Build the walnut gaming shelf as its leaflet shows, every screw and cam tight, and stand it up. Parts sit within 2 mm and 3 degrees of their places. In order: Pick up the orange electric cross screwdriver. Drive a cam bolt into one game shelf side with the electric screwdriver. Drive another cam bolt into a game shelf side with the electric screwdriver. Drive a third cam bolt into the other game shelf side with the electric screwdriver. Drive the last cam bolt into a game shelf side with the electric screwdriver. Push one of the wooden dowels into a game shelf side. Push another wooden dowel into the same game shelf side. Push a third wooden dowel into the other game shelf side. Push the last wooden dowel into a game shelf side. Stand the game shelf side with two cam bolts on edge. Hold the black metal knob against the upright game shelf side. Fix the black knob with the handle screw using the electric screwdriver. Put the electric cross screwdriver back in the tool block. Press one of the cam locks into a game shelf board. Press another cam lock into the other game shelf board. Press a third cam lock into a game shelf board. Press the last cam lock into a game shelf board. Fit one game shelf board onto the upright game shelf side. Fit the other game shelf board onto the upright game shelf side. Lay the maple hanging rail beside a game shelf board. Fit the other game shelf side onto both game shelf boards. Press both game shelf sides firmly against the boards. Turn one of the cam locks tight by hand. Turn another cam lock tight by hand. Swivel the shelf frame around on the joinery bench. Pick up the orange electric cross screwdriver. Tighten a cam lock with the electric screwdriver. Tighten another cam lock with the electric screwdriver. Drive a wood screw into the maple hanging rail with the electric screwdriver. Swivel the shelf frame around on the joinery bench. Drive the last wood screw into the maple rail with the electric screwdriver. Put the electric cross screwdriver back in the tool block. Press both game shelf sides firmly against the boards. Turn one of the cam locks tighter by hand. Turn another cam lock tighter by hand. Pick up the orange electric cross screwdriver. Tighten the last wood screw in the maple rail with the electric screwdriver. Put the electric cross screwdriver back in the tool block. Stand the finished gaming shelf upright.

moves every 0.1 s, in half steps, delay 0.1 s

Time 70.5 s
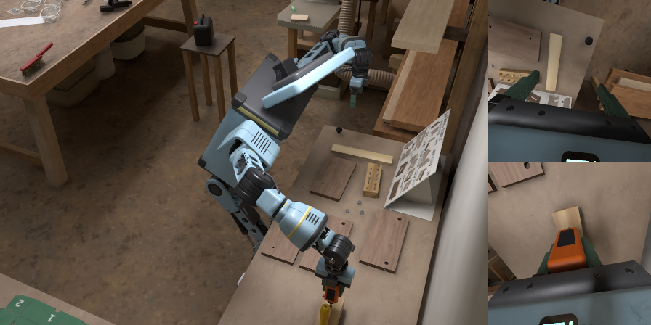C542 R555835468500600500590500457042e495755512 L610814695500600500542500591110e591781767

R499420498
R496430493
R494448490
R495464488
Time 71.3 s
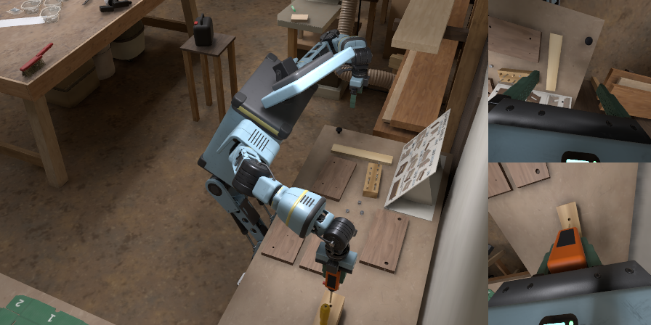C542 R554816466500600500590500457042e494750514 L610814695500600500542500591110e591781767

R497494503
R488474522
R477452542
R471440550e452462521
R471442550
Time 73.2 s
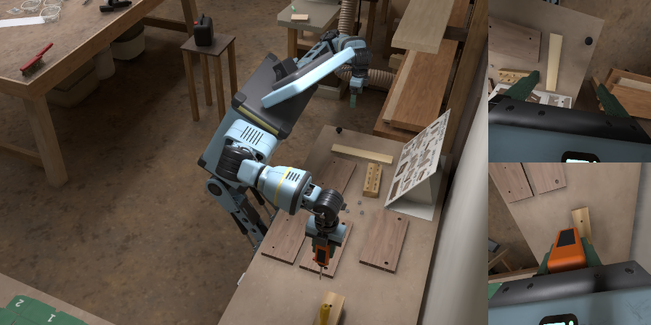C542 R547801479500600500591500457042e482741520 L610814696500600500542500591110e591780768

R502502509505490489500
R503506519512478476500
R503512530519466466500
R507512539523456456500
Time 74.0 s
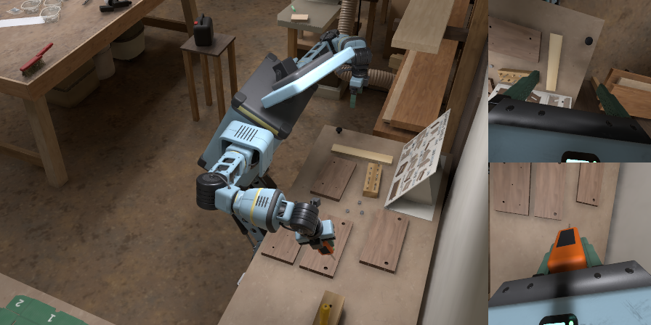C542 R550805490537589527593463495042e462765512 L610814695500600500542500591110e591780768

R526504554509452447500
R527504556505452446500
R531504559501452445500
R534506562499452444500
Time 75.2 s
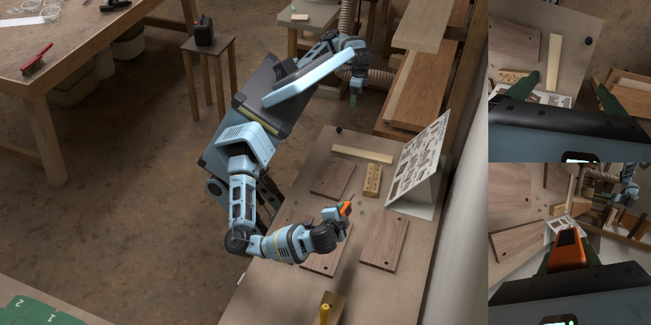C542 R573811532542535584468419549042e485825511 L610814695500600500542500591110e591780767

R540510572480452450500
R540512572479452452500
R540512570477450451500e587502524
R540508570477450451500e578484517
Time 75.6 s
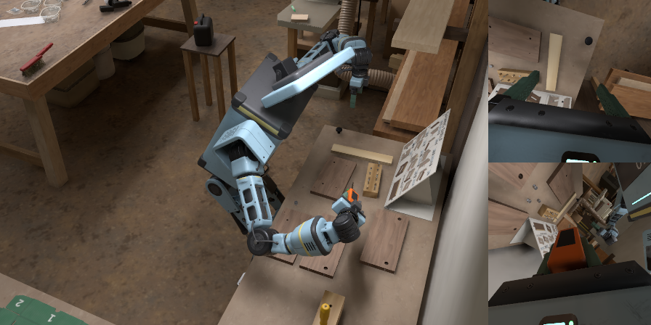C542 R583814550519538591421451537042e510831518 L610814695500600500542500591110e591780767

R538506569477452453500e571470512
R536506569477450453500e566460508
R537506567476450455500e567454511
R537506567476448455500e568450515
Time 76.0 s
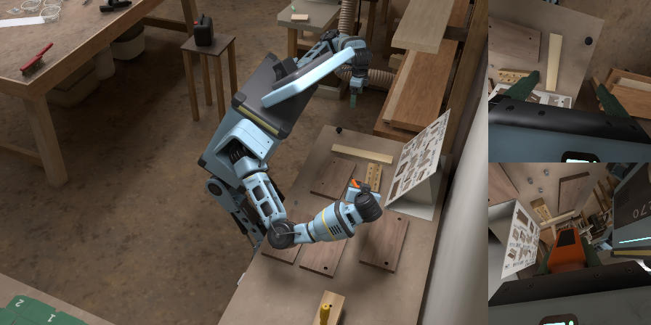C542 R590816564502549587402484512042e522825519 L610814695500600500542500591110e591780768

R537506567476448455500e567446519
R535504566476448457500e566444523
R534504562473446458500e566444531
R534504562473444458500e563440536
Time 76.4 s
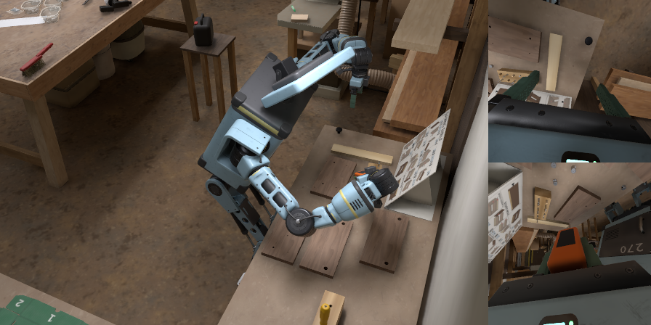C542 R598817578488566574405515472042e537814524 L610814695500600500542500591110e591780767

R534504562475446461500e558436539
R533504558472446464500e557436545
R534504556469444466500e555442553
R532502553469444466500e549434553
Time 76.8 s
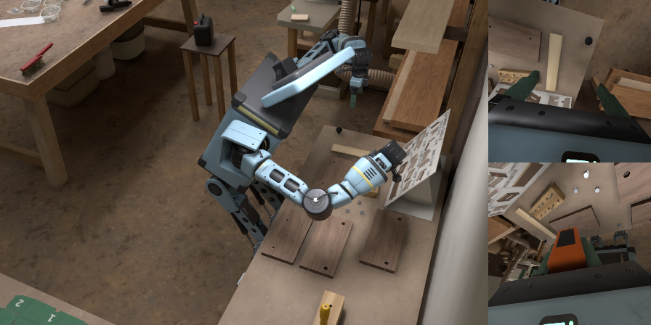C542 R607819593484587547438528427042e553797536 L610814695500600500542500591110e591780767

R531500549469444468500e542438556
R532500545468444471500e540440564
R531500543467444473500e532442562
R528498538469450476500e527454558
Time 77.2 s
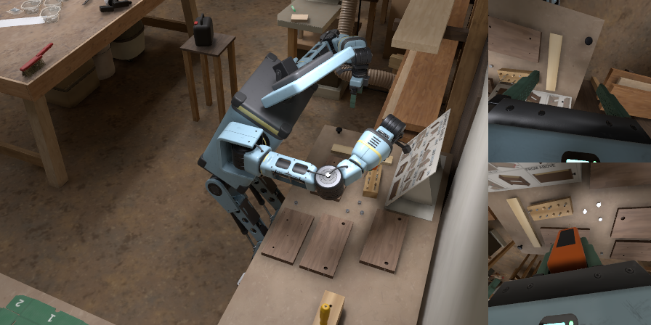C542 R614820603490598518482516403042e562784549 L610814695500600500542500591110e591780767

R520498528476462482500e519470546
R514498518484476488500
R507496506493488494500
hold
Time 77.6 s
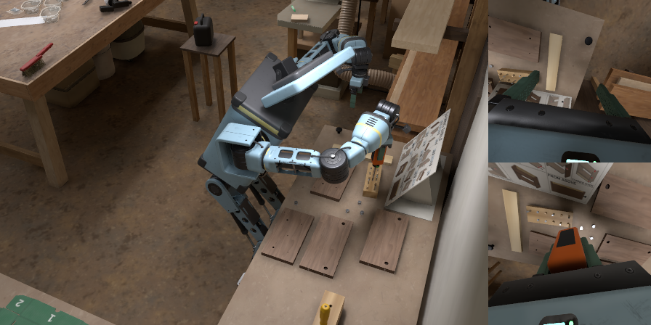C542 R618820609500600500508500400042e564780556 L610814696500600500542500591110e591780768

R500498500
hold
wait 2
R504502501
R508508500
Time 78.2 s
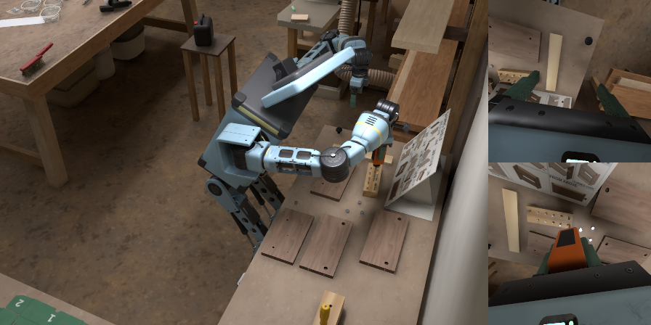C542 R618820609500600500509500400042e565780556 L610814696500600500542500591110e591780768

R512516501
R516520502
R512516503
R504510501
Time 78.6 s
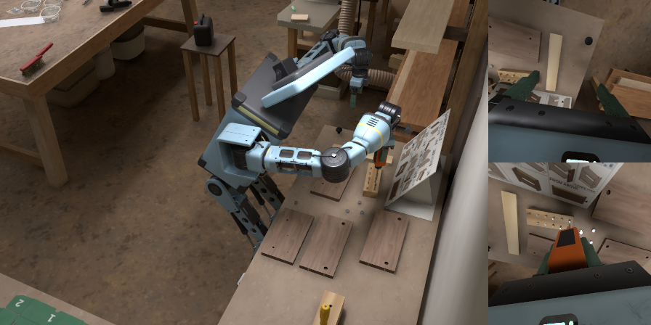C542 R621823609500600500509500400042e565781558 L610814696500600500542500591110e591780768

hold
hold
R498500500
R500502500
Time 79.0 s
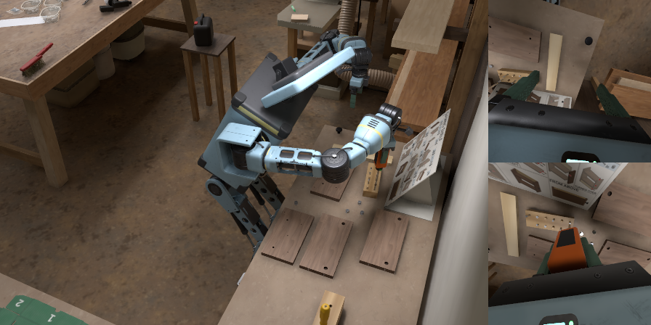C542 R622825609500600500509500400042e566782558 L610814695500600500542500591110e591780768

R500504500
R500504500
R500506500
R500506500
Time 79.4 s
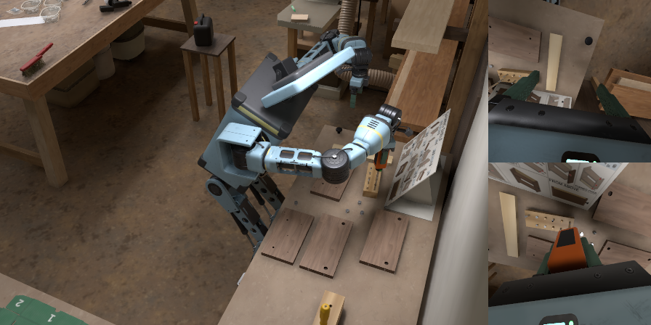C542 R622826609500600500509500400042e566783558 L610814696500600500542500591110e591780768

R500506500
R500508500
hold
R498504500
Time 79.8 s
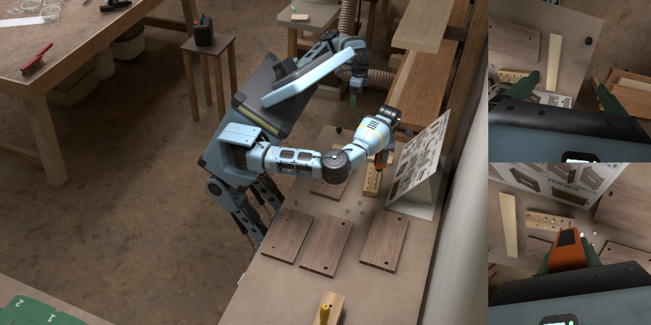C542 R622827609500600500509500400042e566783558 L610814696500600500542500591110e591780768

hold
hold
hold
hold
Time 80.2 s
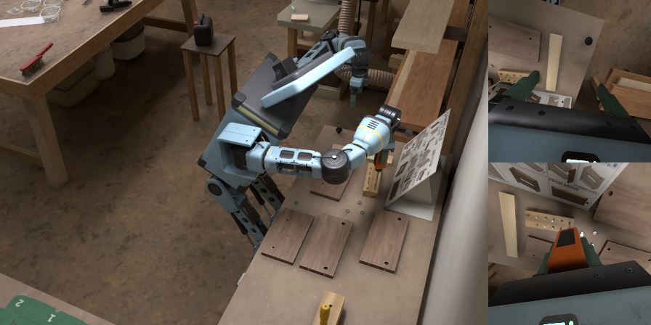C542 R621827609500600500509500400042e566783557 L610814696500600500542500591110e591780768

hold
hold
R500498500
R500492500
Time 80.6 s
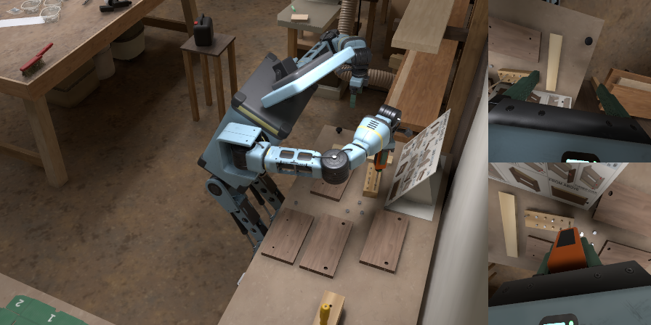C542 R621827609500600500509500400042e566783557 L610814696500600500542500591110e591780768

R500480500
R498466500
R491450502
R478444505
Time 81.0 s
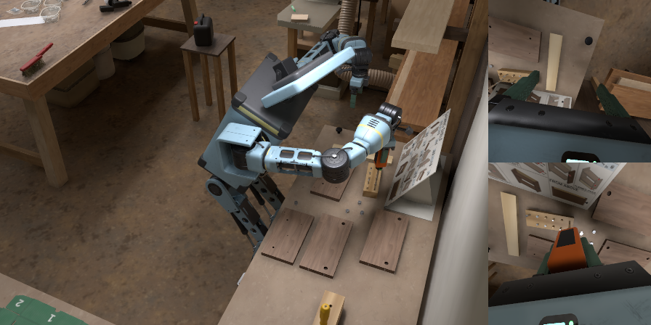C542 R621823609500600500509500400042e565782558 L610814696500600500542500591110e591780768

R443470515e484464473
R408502520500500498500e475470452
R389518522e477492453
R389520524500500500500e482506463
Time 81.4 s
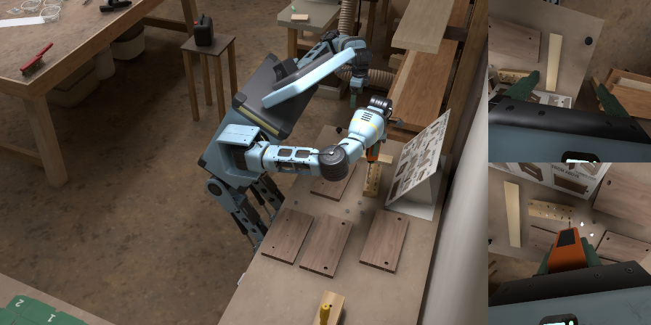C542 R610817612501600500509500400042e562775552 L610814696500600500542500591110e591780768

R393524523e488508474
R404520521e492504484
R430512518
R454508509
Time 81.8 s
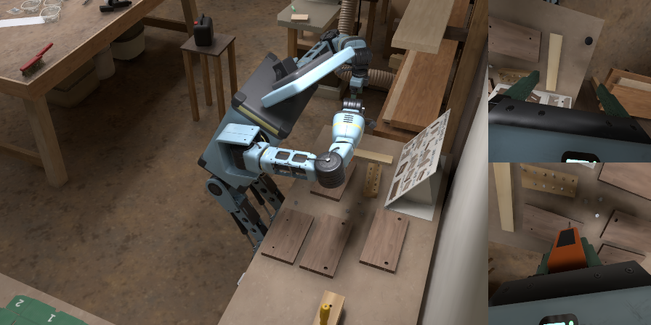C542 R587822617501600500509500400042e559776546 L610814696500600500542500591110e591780768

R480500505
hold
R500500502
hold
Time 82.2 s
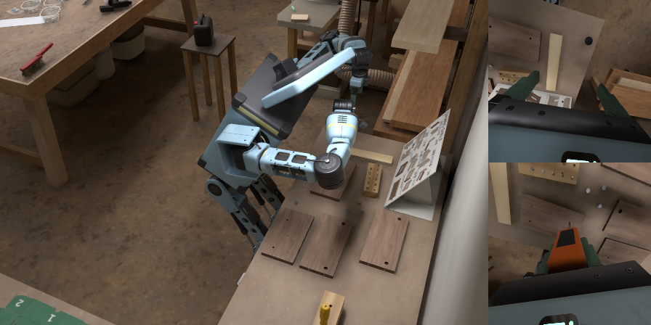C542 R581823619500600500509500400042e559777545 L610814696500600500542500591110e591781767

hold
hold
R504506501
R506516501
R507522504
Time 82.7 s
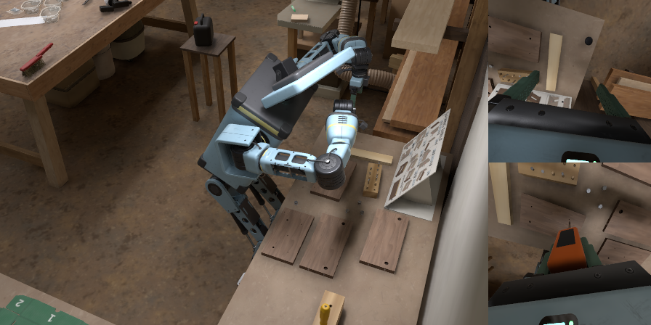C542 R581825619500600500509500400042e559778545 L610814696500600500542500591110e591781767

R505522503
R504516501
R502510500
R500506500
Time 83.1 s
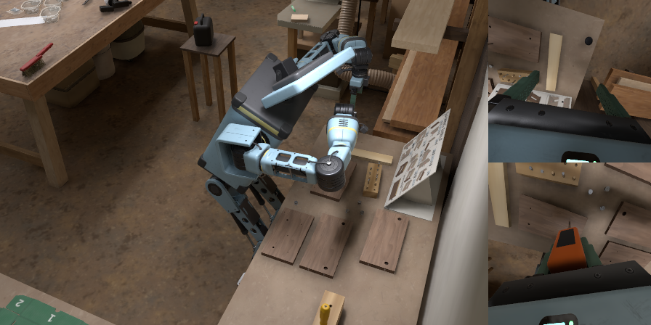C542 R582829619500600500509500400042e560780546 L610814696500600500542500591110e591781767

R500506500
hold
hold
hold
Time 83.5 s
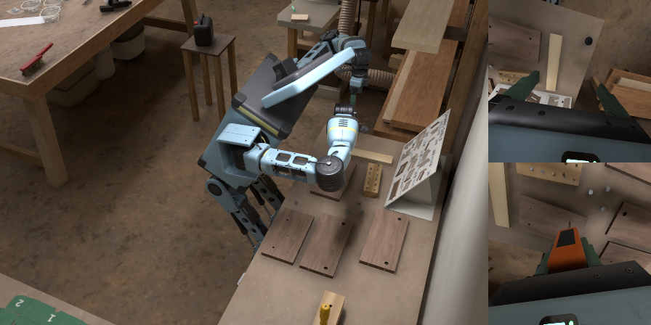C542 R582829619501600501509500400042e560780546 L610814696500600500542500591110e591781767

hold
hold
hold
R498508500
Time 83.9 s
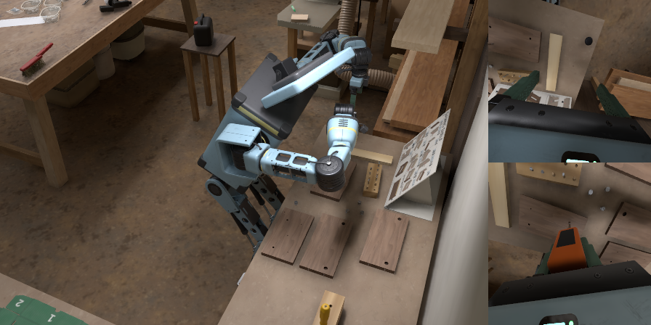C542 R582829619501600500509500400042e560780546 L610814696500600500542500591110e591781767

R498512500
R500514498
R500516498
hold
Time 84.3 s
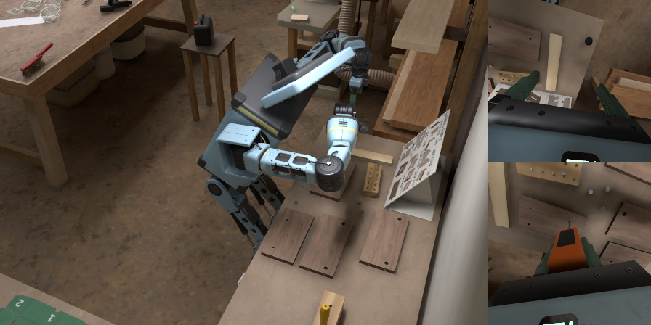C542 R582829619501600500509500400042e560780546 L610814696501600500542500591110e591781767

hold
hold
hold
hold
